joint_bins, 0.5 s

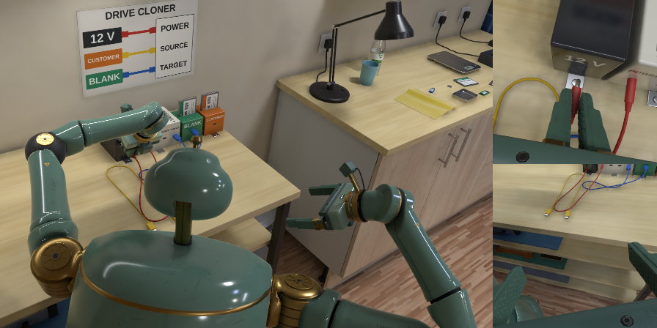R joints 95 113 -27 136 -42 70 -54, 360 -242 223, 41 76 -50, 91 -41 11, 110. L joints 131 32 -101 84 -143 114 55, 705 254 55, 38 37 -85, 69 -72 -1, 9. Torso joints 107. Base. Camera -540 -116 938, 82 1 -57, 10 -99 12

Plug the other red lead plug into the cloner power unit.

128 128 128 128 128 128 128 255 126 129 128 126 126 125 128 0 128 128 128 128
